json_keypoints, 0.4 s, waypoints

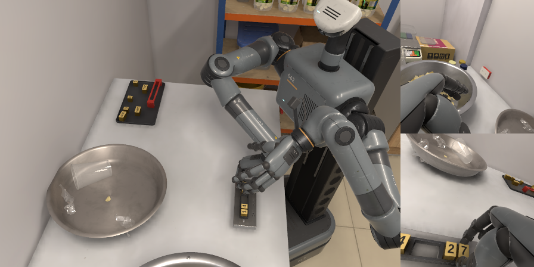R 347 65 51, 15 17 -97, 64 -77 -4, 6, tips 17 30 123, 25 62 125, 6 45 64, -14 43 56. L 479 221 417, 53 -57 -62, -70 -71 6, 96, tips 17 13 122, 29 -106 123, 6 -107 125, -18 -107 121. Base. Camera 815 662 1109, -29 -62 -73, -91 41 1
{"right": {"points": [328.9, 44.6, 167.4, 338.2, 75.5, 51.1, 354.9, 55.2, 50.0], "thumb": [16.8, 30.4, 123.0], "index": [24.8, 61.8, 124.7], "middle": [5.6, 44.7, 63.8], "ring": [-13.5, 42.6, 56.3]}, "left": {"points": [415.4, 289.5, 491.7, 438.5, 179.5, 420.1, 519.8, 262.0, 413.6], "thumb": [16.8, 12.6, 122.0], "index": [29.1, -106.0, 123.5], "middle": [5.6, -106.9, 124.6], "ring": [-18.0, -107.0, 121.0]}, "base": [0.0, 0.0, 0.000]}

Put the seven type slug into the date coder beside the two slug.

{"right": {"points": [329.6, 44.8, 167.3, 338.7, 75.7, 51.0, 355.5, 55.2, 49.9], "thumb": [16.7, 29.1, 123.1], "index": [24.8, 62.9, 124.8], "middle": [5.6, 44.3, 64.0], "ring": [-13.4, 42.6, 56.2]}, "left": {"points": [415.4, 289.6, 491.7, 438.5, 179.6, 420.2, 519.8, 262.0, 413.6]}}
